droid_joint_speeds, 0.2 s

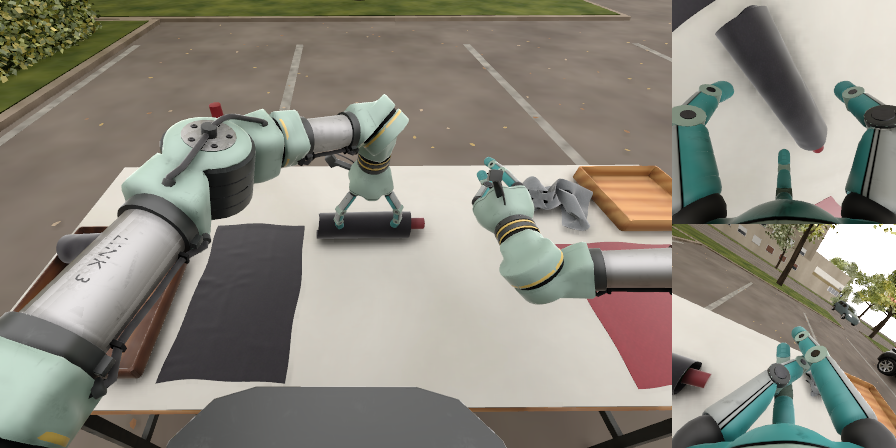R joints 90 56 -122 122 -4 -86 -126, 615 -287 1030, 100 1 0, 1 -100 -1, 30, tips 0 34 129, 13 12 156, -15 8 156. L joints 92 -7 -104 50 -116 88 34, 632 -68 914, 21 1 -98, 98 3 21, 121, tips 0 69 147, 60 -34 147, -59 -34 147. Torso joints 359. Base. Head 0 45. Camera 108 -2 1396, 70 0 -71, 0 -100 0

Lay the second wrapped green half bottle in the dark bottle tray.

[0.00, 0.00, 0.00, 0.00, 0.00, 0.00, 0.00, 0.79, 0.000, 0.000, 0.000, 0.000, 0.000, 0.000, 0.000, 0.000, 0.000, -0.10, -0.02, -0.02, -0.08, -0.02, -0.08, -0.01, 0.14, 0.000, 0.000, 0.000, 0.000, 0.000, 0.000, 0.000, 0.000, 0.000, 0.000, 0.000, 0.000, 0.00, 0.00, 0.00]
